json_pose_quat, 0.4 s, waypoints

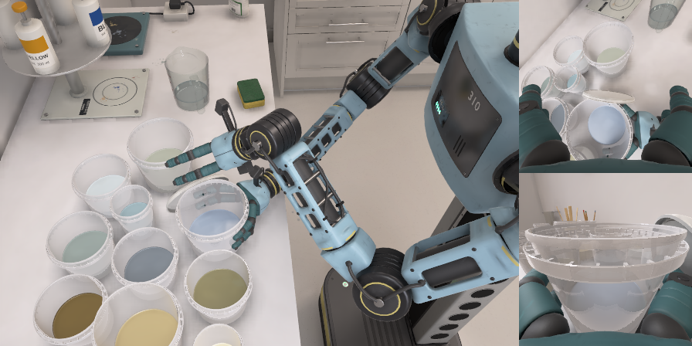R 551 11 74, 79 61 0, 61 -79 0, 112, tips 19 -69 127, 19 71 127, -19 67 129, -19 -66 129. L 558 -50 214, 55 -42 -72, -77 -60 -23, 112, tips 19 87 118, 19 -88 118, -19 -88 118, -19 88 118. Camera 486 521 874, -3 -62 -78, -100 5 0
{"right": {"position": [0.551, 0.011, 0.074], "rotation": [0.228, -0.668, -0.230, -0.670], "gripper": 0.112, "thumb": [0.019, -0.069, 0.127], "index": [0.019, 0.071, 0.127], "middle": [-0.019, 0.067, 0.129], "ring": [-0.019, -0.066, 0.129]}, "left": {"position": [0.558, -0.050, 0.214], "rotation": [0.059, 0.816, -0.442, 0.368], "gripper": 0.112, "thumb": [0.019, 0.087, 0.118], "index": [0.019, -0.088, 0.118], "middle": [-0.019, -0.088, 0.118], "ring": [-0.019, 0.088, 0.118]}}

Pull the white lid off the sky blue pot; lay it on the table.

{"right": {"position": [0.549, 0.011, 0.066], "rotation": [0.228, -0.671, -0.231, -0.667], "gripper": 0.109, "thumb": [0.019, -0.029, 0.131], "index": [0.019, 0.002, 0.126], "middle": [-0.019, -0.010, 0.119], "ring": [-0.019, 0.009, 0.119]}, "left": {"position": [0.556, -0.077, 0.193], "rotation": [-0.053, 0.848, -0.465, 0.250], "thumb": [0.019, 0.087, 0.117]}}
